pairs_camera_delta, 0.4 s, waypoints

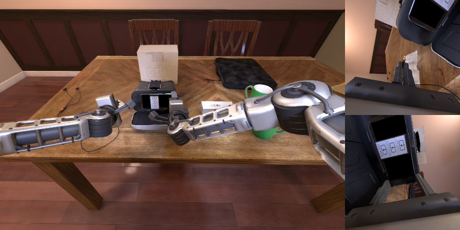R 5 -55 624, -8 -53 85, -1 -85 -53, 69. L -233 -47 598, -15 -35 92, 17 91 38, 4. Head -1 42. Camera 448, 0 -75 -66

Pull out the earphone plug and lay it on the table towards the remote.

R: position x=+0 y=+0 z=+0 rotation rx=+0.0 ry=+0.1 rz=+0.0 grip=-10 | L: position x=-21 y=+17 z=-8 rotation rx=-12.3 ry=-0.7 rz=-12.0 grip=-4 | head pan=+0.2 tilt=-0.1
